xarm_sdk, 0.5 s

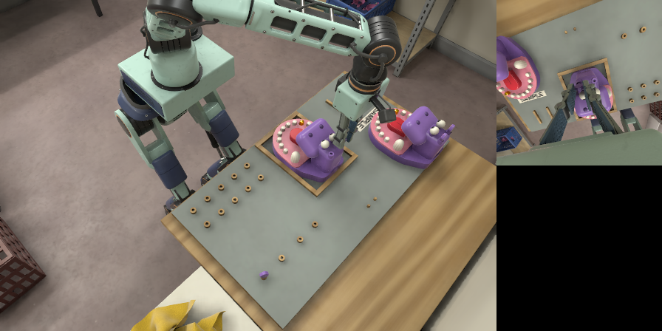R 529 119 152, 0 1 -100, -4 -100 -1, 19. Base. Camera 741 -418 865, -38 38 -85, 70 71 0
arm.set_servo_cartesian([528.7, 119.1, 151.6, -179.6, 0.1, -2.4])
arm.set_gripper_position(118)
base.move(0.0, 0.0, 0.0)

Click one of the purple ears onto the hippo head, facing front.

arm.set_servo_cartesian([528.5, 119.3, 143.7, -179.7, 0.2, -2.4])
arm.set_gripper_position(70)
base.move(-0.1, -0.1, 0.0)
